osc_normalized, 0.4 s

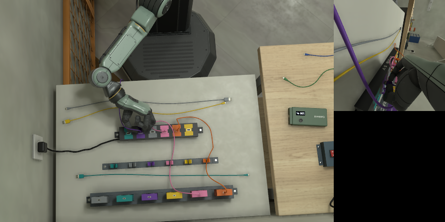R 608 -138 894, 86 1 -51, -3 100 -3, 1, tips 22 42 129, 24 71 131, 8 54 76, -14 52 67. Base. Camera 805 -53 2269, -20 1 -98, 5 100 0

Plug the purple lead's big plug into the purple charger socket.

[-0.004, -0.006, -0.004, 0.041, -0.002, 0.000, 1.00, -0.001, -0.013, 0.005, -0.006, 0.012, 0.007, 0.000, 0.000, 0.007, 0.000, -0.007, 0.007, 0.000, 0.000, 0.000]
